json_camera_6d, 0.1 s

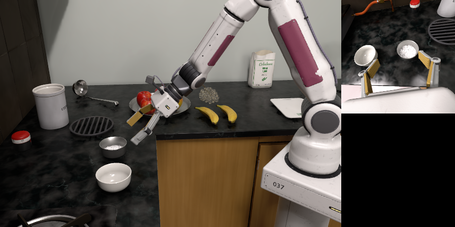R -129 61 1036, -73 67 12, -22 -40 89, 125. Camera 582, 0 -91 -41
{"arm": {"position": [-0.129, 0.061, 1.036], "rotation": [-0.649, -0.618, -0.445, -0.223, -0.405, 0.887], "gripper": 0.125}}

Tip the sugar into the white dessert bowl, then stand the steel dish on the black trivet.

{"arm": {"position": [-0.147, 0.057, 1.067], "rotation": [-0.637, -0.634, -0.439, -0.214, -0.401, 0.891], "gripper": 0.125}}
